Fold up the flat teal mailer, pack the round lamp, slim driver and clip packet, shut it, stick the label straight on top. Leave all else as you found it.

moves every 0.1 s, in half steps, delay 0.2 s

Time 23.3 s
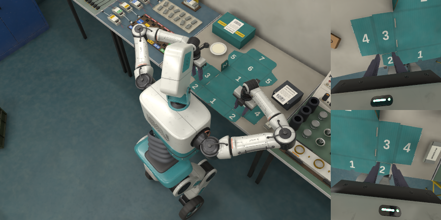C559 R568881464495600508566509425045e599807389 L513881527506600493566491425044e438811558

R496524498 L498524497
R500512500 L502512499
R500506500
hold
hold
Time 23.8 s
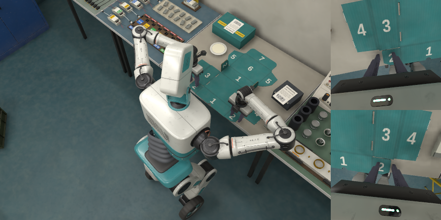C559 R565888462496600506566507425045e600809390 L510888525505600495566493425045e439813559

R494504509 L504504495
R487504519501498502500 L507502493
R483502524 L512502486
R483502522 L516502484
R489498515 L514498488
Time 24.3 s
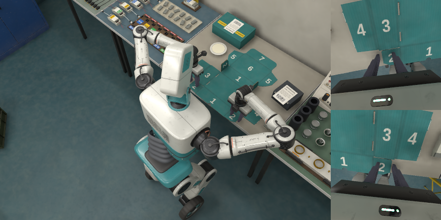C559 R565888463496600505566506425046e599809393 L510888524504600495566493425045e440813559

R489490515 L512490489497500495500
R489480515514500500500 L512480486500500486500
R487470516527502496500 L514472485501498474500
R484466519534502496500 L516466481500498466500
R481464521538502498507 L519464479498496462507
